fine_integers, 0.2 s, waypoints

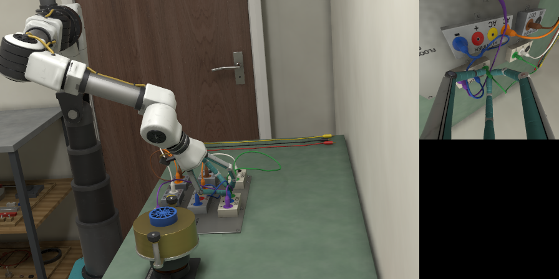R 503 -536 58, 50 39 -77, 58 51 63, 12, tips 0 -15 199, 9 5 198, -10 6 198. Base. Camera 517 -1955 664, -3 95 -31, 99 0 -11
50337,-53568,5761,11303,24463,8531,1216,0,-1519,19947,950,494,19777,-984,601,19773,0,0,0

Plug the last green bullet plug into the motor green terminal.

50443,-53404,5486,13454,22869,7940,0,0,-1510,19946,-98,246,19447,82,236,19435,9,-4,3
